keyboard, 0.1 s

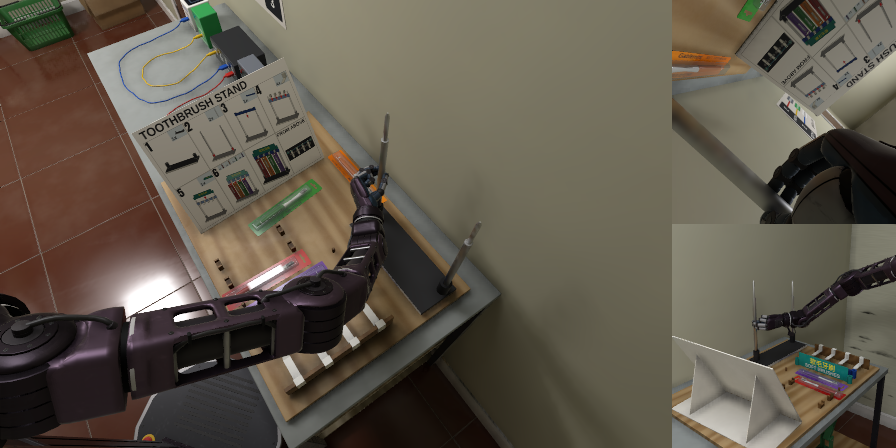R 76 687 545, 63 -3 78, -78 1 63, 11, tips 13 26 104, 21 50 105, 5 50 105, -9 36 47, -18 35 43. Base. Camera 893, -3 86 51, 100 4 0

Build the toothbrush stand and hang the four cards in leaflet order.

> f2 x11
